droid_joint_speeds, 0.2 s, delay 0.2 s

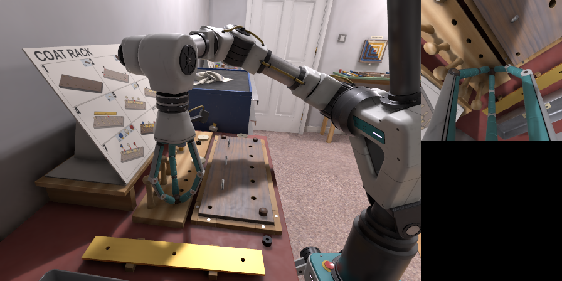R joints 137 8 -106 74 -63 86 135, 622 107 37, 0 0 -100, -29 96 0, 13, tips 0 -12 199, 11 7 199, -11 6 200. Torso joints 103. Base. Camera 551 505 362, 0 -91 -42, -100 -1 3

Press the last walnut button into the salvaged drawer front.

[0.11, 0.03, 0.20, 0.47, 0.00, 0.00, -0.11, 1.00, 0.000, 0.000, 0.000, 0.000, 0.000, 0.000, 0.000, 0.000, 0.000, 0.000, 0.000, 0.000, 0.00]
